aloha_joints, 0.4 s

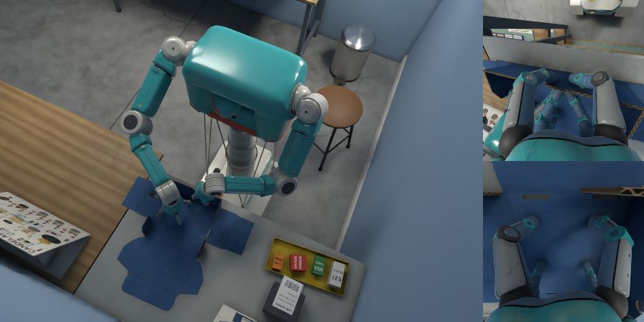R joints 67 18 -68 67 67 -84 -80, 499 -60 15, 0 -1 -100, -76 65 -1, 98, tips 0 -54 123, 54 0 123, 0 57 122, -55 0 123. L joints 37 8 -34 99 42 -101 16, 407 10 55, 2 -35 -94, -76 61 -24, 15, tips 0 21 121, 23 0 121, 0 -8 118, -9 0 118. Torso joints 442. Base. Camera 806 362 1435, -40 -18 -90, -45 89 2
[0.639, 0.142, -0.597, 1.722, 0.737, -1.765, 0.287, 0.12, 0.000, 0.021, 0.121, 0.023, 0.000, 0.121, 0.000, -0.008, 0.118, -0.009, 0.000, 0.118, 1.166, 0.314, -1.184, 1.172, 1.173, -1.466, -1.392, 0.77, 0.000, -0.054, 0.123, 0.054, 0.000, 0.123, 0.000, 0.057, 0.122, -0.055, 0.000, 0.123, 0.442, 0.000, 0.000, 0.000]

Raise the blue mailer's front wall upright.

[0.644, 0.141, -0.593, 1.712, 0.738, -1.765, 0.286, 0.00, 0.000, -0.006, 0.104, -0.016, 0.000, 0.095, 0.000, 0.021, 0.093, 0.020, 0.000, 0.094, 1.147, 0.303, -1.199, 1.144, 1.163, -1.442, -1.405, 0.75, 0.000, -0.054, 0.123, 0.044, 0.000, 0.124, 0.000, 0.053, 0.123, -0.048, 0.000, 0.124, 0.442, 0.000, 0.000, 0.000]
